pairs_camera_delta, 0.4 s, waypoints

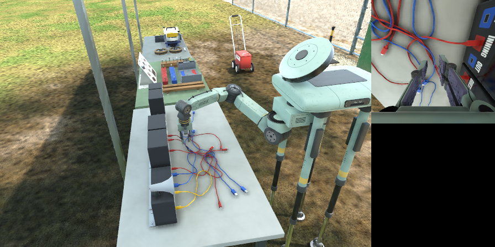R 1 98 1528, 5 76 65, -99 11 -4, 26. Base. Camera 1808, -7 -84 -53

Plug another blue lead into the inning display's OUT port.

position x=+9 y=-41 z=+106 rotation rx=+2.2 ry=+24.5 rz=+15.3
